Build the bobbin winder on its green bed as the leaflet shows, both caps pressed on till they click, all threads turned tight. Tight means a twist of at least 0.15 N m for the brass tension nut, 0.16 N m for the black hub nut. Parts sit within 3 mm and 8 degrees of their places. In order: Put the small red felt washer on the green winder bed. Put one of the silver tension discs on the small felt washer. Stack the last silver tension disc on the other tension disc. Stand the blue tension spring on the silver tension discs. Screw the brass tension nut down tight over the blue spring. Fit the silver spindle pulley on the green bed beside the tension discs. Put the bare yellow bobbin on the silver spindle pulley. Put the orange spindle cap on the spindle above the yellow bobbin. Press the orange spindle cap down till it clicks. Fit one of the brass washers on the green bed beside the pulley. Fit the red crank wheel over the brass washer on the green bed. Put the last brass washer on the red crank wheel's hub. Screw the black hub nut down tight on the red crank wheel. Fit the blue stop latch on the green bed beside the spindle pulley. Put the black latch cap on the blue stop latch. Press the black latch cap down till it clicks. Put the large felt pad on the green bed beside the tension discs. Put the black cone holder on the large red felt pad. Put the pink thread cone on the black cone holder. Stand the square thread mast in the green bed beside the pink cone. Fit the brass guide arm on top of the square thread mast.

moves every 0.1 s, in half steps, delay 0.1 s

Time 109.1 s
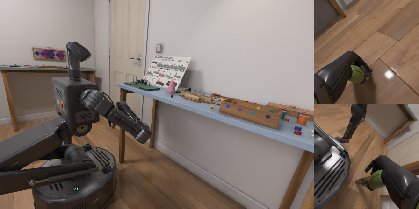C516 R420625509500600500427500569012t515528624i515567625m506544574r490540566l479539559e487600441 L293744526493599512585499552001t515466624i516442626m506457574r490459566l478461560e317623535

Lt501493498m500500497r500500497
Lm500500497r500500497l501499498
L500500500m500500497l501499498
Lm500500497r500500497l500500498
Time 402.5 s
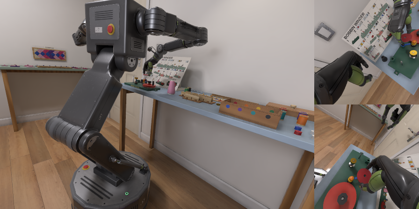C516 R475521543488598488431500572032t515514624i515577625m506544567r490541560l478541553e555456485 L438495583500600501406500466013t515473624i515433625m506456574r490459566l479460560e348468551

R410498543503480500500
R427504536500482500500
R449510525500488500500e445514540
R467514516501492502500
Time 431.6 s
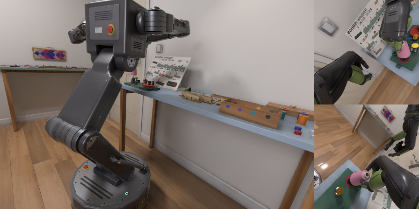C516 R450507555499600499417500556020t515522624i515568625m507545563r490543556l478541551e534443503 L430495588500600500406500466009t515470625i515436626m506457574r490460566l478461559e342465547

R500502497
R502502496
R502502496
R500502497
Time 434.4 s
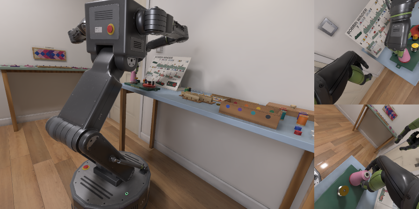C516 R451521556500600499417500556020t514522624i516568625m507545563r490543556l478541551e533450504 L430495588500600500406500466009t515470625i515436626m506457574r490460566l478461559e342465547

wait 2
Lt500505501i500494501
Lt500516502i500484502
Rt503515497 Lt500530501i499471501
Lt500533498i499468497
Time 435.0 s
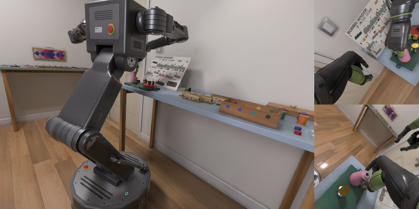C516 R450521555500600499417500556020t514522624i516568625m507545563r490543556l478541551e533451504 L430495588500600500406500466014t515473625i515433626m506457574r490460566l478461559e342465547

Li501478496
Lt500514497i501488497
hold
hold
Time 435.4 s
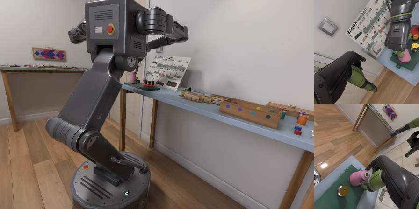C516 R450521555500600499417500556020t516522624i516568625m507545563r490543556l478541551e533451504 L430495588500600500406500466066t515509624i515400626m506457574r490460566l478461559e342465547

Rt501511498i501489498 Lt500495501i500506501
Rt500504499i500496499 Lt500488501i500512501
Rt500499500i500501500 Lt500485499i500511500
Rt500497500i500503500 Lt500488496i500506498
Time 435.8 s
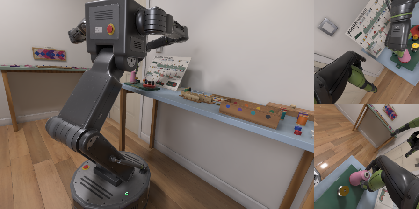C516 R450521555500600499417500556020t516522624i516569626m507545563r490543556l478541551e533451504 L430495588500600500406500466061t515506624i515404627m506457574r490460566l478461559e342465547

Rt500495500i500505500 Lt500489490i500509488
Rt500491500i500510500m500499505r500500503l501499504 Lt501488484i501512482
Rt500495500i500508500m500498507r500499504l500499503 Lt501489487i501510485
Rm500498507r500498507l501498506 Lt501488492i501509493
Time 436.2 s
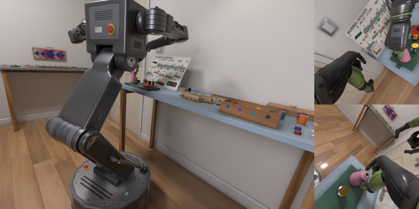C516 R450521555500600499417500556029t516516624i515575626m507545564r490542557l478541552e533451504 L430495588500600500406500466035t516488614i516420615m506457574r490460566l478461559e342465547

Rm499500506l500500503 Lt501490498i501510499
Rr500501503l500500503 Li500502500
Rm500500503r500500502l500500502 Lt500498499i500501499m500500499r500500498l501500499
Rr500500502 Lt500496500i500505500m500500501r500499500l501500500
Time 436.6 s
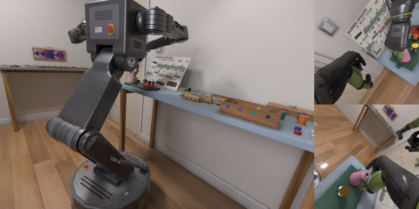C516 R450521555500600499417500556033t515514624i515580625m506544573r490541564l478540557e533451504 L430495588500600500406500466017t517475607i517430608m506457574r490460566l478461559e342465547

Rm500500501 Lt500498500i501505500m500500501r500500501
Rr500499501l501500501 Li500505500r500500501
Lt500498500i500503500
hold
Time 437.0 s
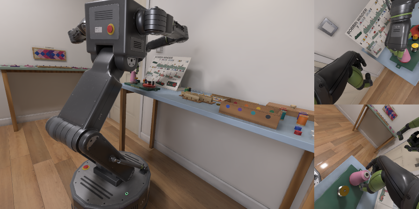C516 R450521555500600499417500556033t515514624i515580625m506544574r490540566l479540559e533451504 L430495588500600500406500466012t517472607i517434608m506457574r490460566l479461559e342465547

Lt500500499i500502499m500500499
Lt501498498i501504498m500500497r500500497l500500498
Lt500501500i500501500m500499500r500500499l499500500
Lt500498500i500502500m500500499r500500499l500500499
R500496497 Lt500500501i500498501m500500502r500500502l500500501
R500482497
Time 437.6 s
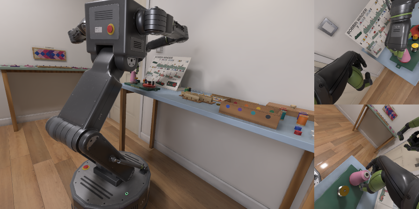C516 R450521555500600499417500556033t515514624i515580625m506544574r490540566l479540559e533451504 L430495588500600500406500466009t517471606i518438607m506456573r490460565l478461559e342465547

R503468498 L502496496r500500501
R515456489500502500500e512466489 L505484496
R530452476500506500500e526460478 L514476495500498500500
R558462458500512500500e551464458 L539488489500492500500
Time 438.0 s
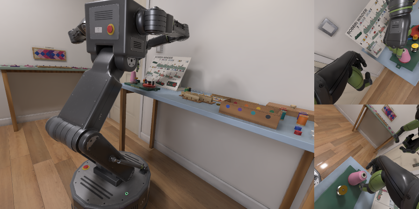C516 R452515555500600499417500556033t515514624i515580625m506544574r490540566l479540559e535446503 L430494589500600500406501466009t518470606i518436608m506457574r490460566l478461559e343465547

R582474443500518500500 L565504485500488500500
R598486431500522500500 L589526480498482501500
R602486429500526500500 L605532481501476502500
R603488428498526501500 L612540478503474500500
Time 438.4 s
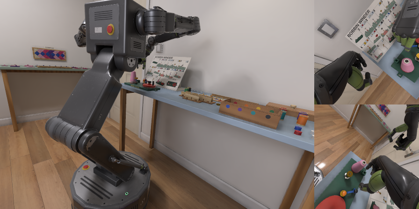C516 R468509544500600500425500567033t516514624i515580625m506544574r490540566l479540559e550440490 L443495586500600499410500457009t518470606i518436608m506457574r490460566l478461559e353470554

R602490429498526501500e566490390 L611542476502472499500
R600490427497528500500 L602542478500474500500
R600490427499530498500 L592538480500476500500
R603492428499530498500 L577536484502482499500
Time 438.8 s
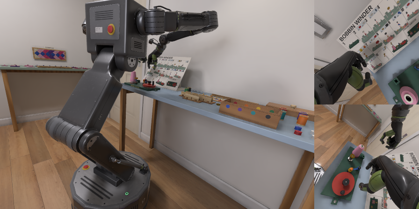C516 R491507529499600500441500581033t516514624i515580625m506544574r490540566l479540559e565438465 L467504582500600500420500440009t518470606i518436608m506457574r490460566l478461559e375480562

R603490428497528500500 L562532487502486499500
R603490428497528500500e510518354 L540528491500490500500
R602490429499528498500e496526355 L523524494502494499500
R600490430499528498500e483538357 L508516497502498499500
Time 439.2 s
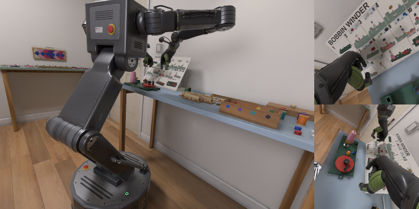C516 R514505514499600500460500592033t516514624i515580625m506544574r490540566l479540559e571442434 L481511580500600500427500431009t518470606i518436608m506457574r490460566l478461559e389485563

R598492431497526500500 L499508498
R593494437497522500500
R585496443499518498500
R571500451499516498500
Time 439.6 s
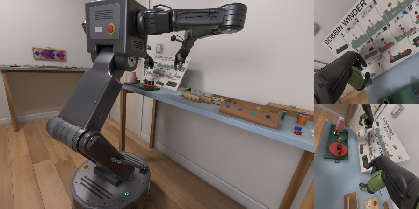C516 R536504500499600500479500598033t516514624i515580625m506544574r490540566l479540559e565451405 L482514579500600500428500431009t518470606i518436608m506457574r490460566l478461559e390487562

R556504462499512498500e470528455
R538510475499508498500
R521512485499506498500
R509510491
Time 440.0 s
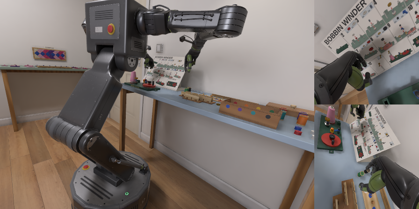C516 R549505492499600500488500599033t516514624i515580625m506544574r490540566l479540559e559457393 L482514579500600500428500431009t518470606i518436608m506457574r490460566l478461559e390487562

R500504497
R497500500500500500500
hold
hold
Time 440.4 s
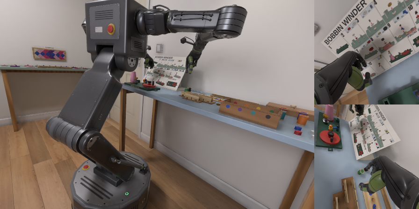C516 R550507491499600499489500599033t516514624i515580625m506544574r490540566l479540559e558458392 L482514579500600500428500431009t518470606i518436608m506457574r490460566l478461559e390487562

hold
hold
R496498501 L496498501
R494498502
L496498501
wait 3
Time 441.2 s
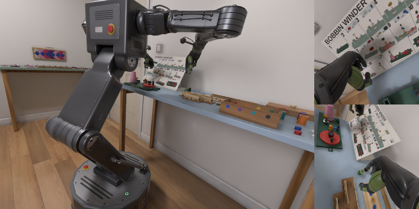C516 R550507491499600499489501599033t516514624i515580625m506544574r490540566l479540559e558458392 L482514579500600500428500431009t518470606i518436608m506457574r490460566l478461559e390487562

B499497500
B498492500
B497484500
B496477500
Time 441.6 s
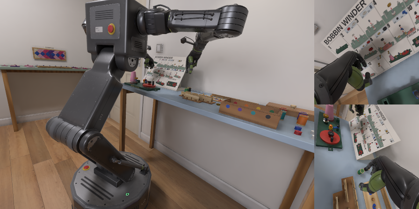C516 R551507490500600499489501599033t516514624i515580625m506544574r490540566l479540559e559458391 L483514578501600500428501431009t518470606i518436608m506457574r490460566l478461559e391487561

B495470500
B494464500
B492458501
B491454501
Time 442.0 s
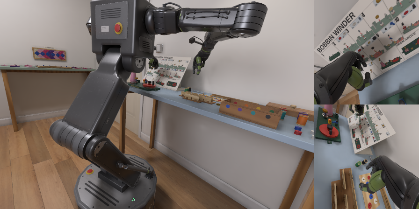C516 R562507481500600499489501599033t516514624i515580625m506544574r490540566l479540559e569458383 L494514569501600500428500431009t518470606i518436608m506457574r490460566l478461559e401487553

B491449500
B490445500
B489442500
B489440500
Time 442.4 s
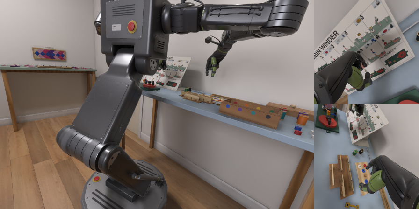C516 R580507466500600499489501599033t516514624i515580625m506544574r490540566l479540559e586458369 L512514554501600500428500431009t518470606i518436608m506457574r490460566l478461559e418487538

B489438500
B489437501
B488437501
B488438500
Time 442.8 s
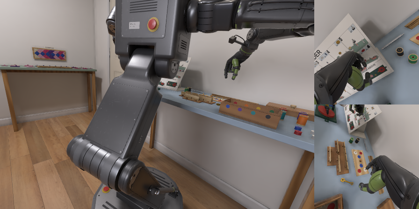C516 R601507448499600499489500599033t516514624i515580625m506544574r490540566l479540559e607458351 L533514536500600500428500431009t518470606i518436608m506457574r490460566l478461559e439487521

B489440500
B490443500
B490447501
B491451501
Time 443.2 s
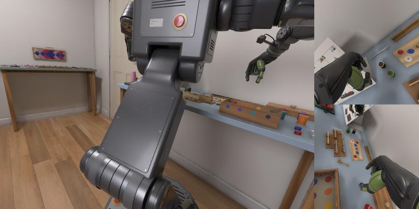C516 R622507431499600500489500599033t516514624i515580625m506544574r490540566l479540559e628458334 L554514519500600500428500431009t518470606i518436608m506457574r490460566l478461559e459487503

B492455500
B493460500
B494466500
B495473500
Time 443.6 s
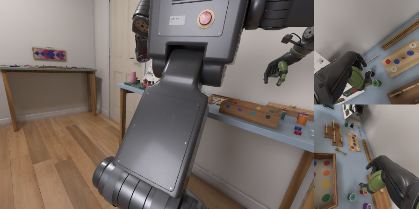C516 R636507419499600500489500599033t516514624i515580625m506544574r490540566l479540559e644457321 L568514507500600500428500430009t518470606i518436608m506457574r490460566l478461559e474487490

B496480500
B497486500
hold
hold
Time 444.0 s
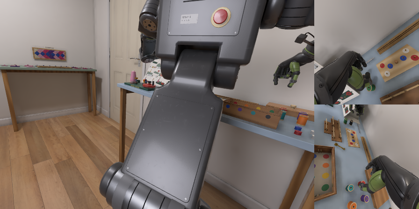C516 R643507413499600499489500599033t516514624i515580625m506544574r490540566l479540559e652457315 L574514501500600500428500430009t518470606i518436608m506457574r490460566l478461559e482487484

hold
hold
hold
hold
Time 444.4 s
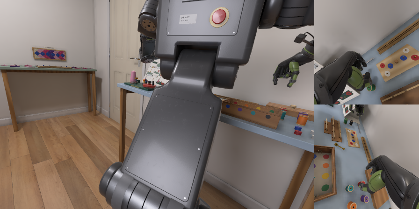C516 R642507414500600499489501599033t516514624i515580625m506544574r490540566l479540559e652457315 L574514502501600500428500430009t518470606i518436608m506457574r490460566l478461559e482487484

hold
hold
hold
L500486503
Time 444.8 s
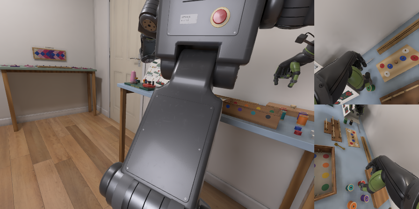C516 R643507413499600499489500599033t516514624i515580625m506544574r490540566l479540559e651458314 L574514501500600500428500430009t518470606i518436608m506457574r490460566l478461559e482487484

L506480508
L519500526
L533530545
L545554559
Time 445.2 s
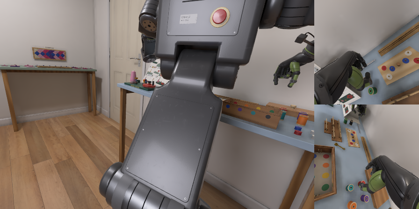C516 R642507413499600499489500599033t516514624i515580625m506544574r490540566l479540559e651458314 L578514506500600500428500430009t518470606i518436608m506457574r490460566l478461559e485486484

L550568565
L546576563
L540576555
L529570540
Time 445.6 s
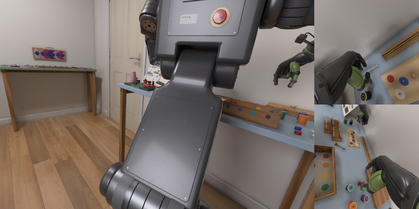C516 R643507414499600499489501599033t516514624i515580625m506544574r490540566l479540559e651458314 L588529519500600499428499430009t518470606i518436608m506457574r490460566l478461559e496489483

L519562526
L509550513
L502538506
L500520503
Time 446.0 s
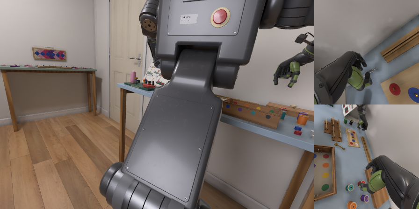C516 R642507413499600499489500599033t516514624i515580625m506544574r490540566l479540559e651458314 L593542525500600500428500431009t518470606i518436608m506457574r490460566l478461559e503492480

L497508500
hold
L497500500
hold
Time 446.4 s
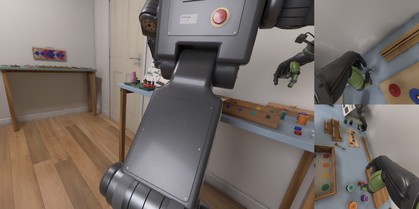C516 R642507413499600499489500599033t516514624i515580625m506544574r490540566l479540559e651458314 L593544525500600500428501430009t518470606i518436608m506457574r490460566l478461559e504493479

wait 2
L497500500
L496504501
L497506502
L497506502
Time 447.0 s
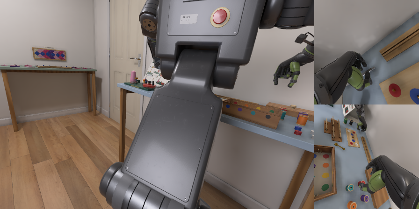C516 R642507413499600499489500599033t516514624i515580625m506544574r490540566l479540559e651458314 L592545525500600500428501430009t518470606i518436608m506457574r490460566l478461559e504494479

L497506500
L499508498
L499508498
L497506500
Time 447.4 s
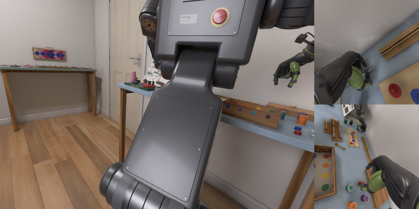C516 R642507413499600499489501599033t516514624i515580625m506544574r490540566l479540559e651458314 L592547525501600500428501430009t518470606i518436608m506457574r490460566l478461559e504494478

L497506500
L497504500
L497502500
L497502500
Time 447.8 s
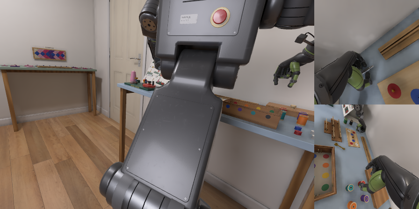C516 R642507413499600499489501599033t516514624i515580625m506544574r490540566l479540559e651458314 L592548525500600500428501430009t518470606i518436608m506457574r490460566l478461559e504495478

L497502500
L497502500
L497502500i499500500
L497498500
Li499500501
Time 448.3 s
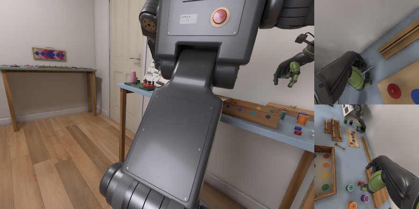C516 R642507413499600499489500599033t516514624i515580625m506544574r490540566l479540559e651458314 L592549525501600500428501430009t517470606i518436607m506457574r490460566l478461559e504495478

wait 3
Li500499500
Lt500498500i500502500
Lt500495500i501505500
hold
Li500505500
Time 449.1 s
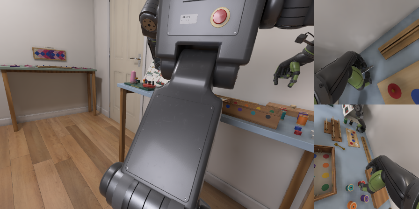C516 R642507414499600499489501599033t516514624i515580625m506544574r490540566l479540559e651458314 L592549526501600500428501430004t518467606i518439608m506457574r490460566l478461559e504495478

Lt500498500i500505500
Li500505500
Lt500502499i500500499
Lt500499498i500501498m500500497r500499498l501500498
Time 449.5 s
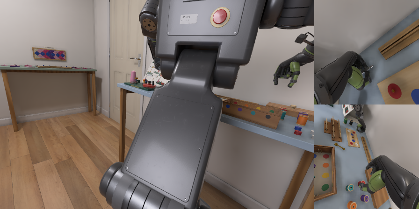C516 R642507413499600499489500599033t516514624i515580625m506544574r490540566l479540559e651458314 L592549526501600500428501430001t517466607i518443608m506457574r490460566l478461559e504495478

Lr500500497
Li500502500m500500497r500500497l501500497
Lm500500497r500500497
Lt500498500i500503500m500500497r500500497l500500498
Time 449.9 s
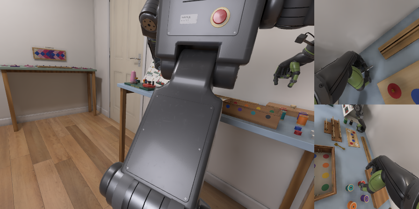C516 R642507413499600499489501599033t516514624i515580625m506544574r490540566l479540559e651458314 L592549526501600500428501430000t517465605i519443607m507456571r490460563l479461557e504495478

Lm500500497l500499498
Lm500500497r500499498
Lt501497499i501503499l500499499
hold
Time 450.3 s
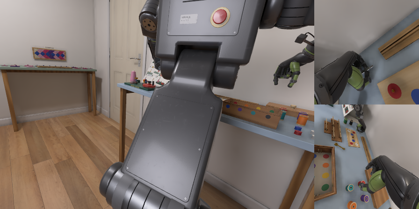C516 R642507413499600499489500599033t516514624i515580625m506544574r490540566l479540559e651458314 L592549526501600500428501430000t517465606i519444608m507456567r490459560l479460554e504495478

Lr499499499l500500499
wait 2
L499490498
L497480500
L495462504504500502500
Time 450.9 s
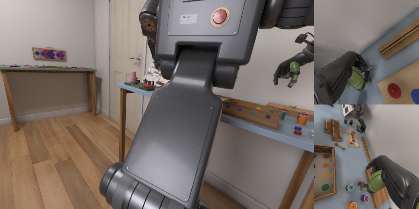C516 R642507414499600499489501599033t516514624i515580625m506544574r490540566l479540559e651458314 L592549525500600500428500430000t518465606i519444608m507456567r490458559l478460553e504495478

L492450506506500505500
L489440508511500512500
L483438515516500515500
L478436521519500519500
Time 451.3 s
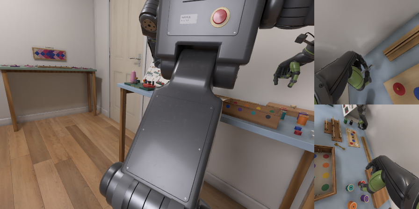C516 R642507414499600499489501599033t516514624i515580625m506544574r490540566l479540559e651458314 L591539527496600505428501430000t518465606i519444608m507456567r490458559l478460553e503491480

L473440524520500520500
L470446527519500519500
L468452528517500517500
L472456526515500514500
